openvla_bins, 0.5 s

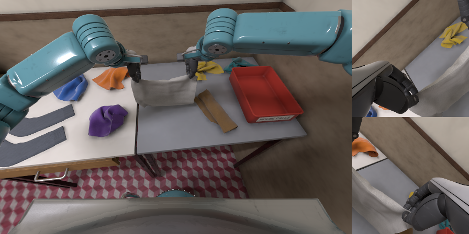R 56 -159 512, -4 55 83, -16 -83 54, 0, tips 16 42 122, 21 56 124, 4 57 124. L -143 -141 500, 4 54 84, 5 84 -54, 0, tips 15 -42 122, 21 -55 124, 4 -53 124. Base. Head 0 57. Camera 554, 0 -54 -84

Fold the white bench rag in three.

128 137 138 128 128 128 0 128 128 128 128 128 128 128 128 128 128 137 138 128 128 128 0 128 128 128 128 128 128 128 128 128 128 128 128 128 128
